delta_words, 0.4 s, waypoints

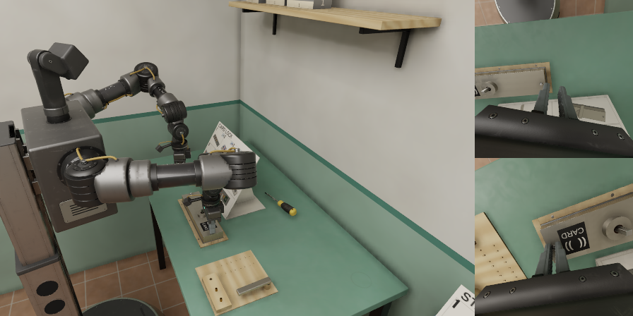R -91 823 945, 0 100 1, -31 -1 95, 8. L -241 739 1219, 0 100 0, -11 0 99, 18. Base. Camera 874, 0 48 88, 100 -1 0

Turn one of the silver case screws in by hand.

R down 1 near 1 tipaway 0 close 8 L right 38 down 47 near 26 ccw 12 B500500500
